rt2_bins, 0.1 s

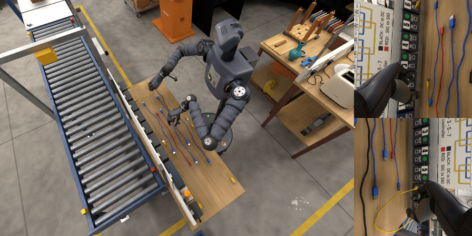R 507 -248 129, 49 -44 -75, 67 74 0, 14, tips 15 26 124, 15 67 125, 7 44 74, -10 40 66, -22 39 59. L 468 125 130, 34 54 -77, -89 45 -8, 14, tips 15 -26 125, 15 -67 126, 6 -43 74, -10 -41 66, -21 -39 60. Base. Camera 629 675 1227, -16 -46 -87, -93 37 -2

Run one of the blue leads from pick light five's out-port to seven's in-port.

0 124 133 124 127 128 113 217 128 128 128 128 128 128 128 128 128 128 128 128 128 128 128 123 141 124 129 129 142 218 128 128 128 128 128 128 128 128 128 128 128 128 128 128 128 128 128 128
